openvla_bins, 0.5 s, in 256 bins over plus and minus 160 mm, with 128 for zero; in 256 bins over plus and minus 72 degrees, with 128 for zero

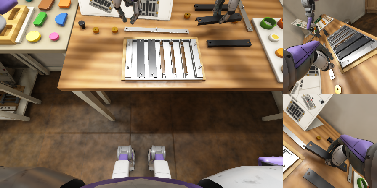R 305 -303 500, 0 36 93, -16 -92 36, 25, tips 15 26 124, 24 66 125, 7 66 125, -10 42 56. L -48 -276 470, 1 36 93, -100 -3 2, 12, tips 15 -34 124, 24 -60 125, 6 -60 125, -10 -40 66. Base. Head 0 69. Camera 435, 0 -36 -93

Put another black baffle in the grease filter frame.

58 168 105 128 108 76 27 128 128 128 128 128 128 128 128 128 128 128 128 128 128 128 128 128 128 32 128 128 128 128 128 128 128 128 128 128 128 128 128 128 128 128 128
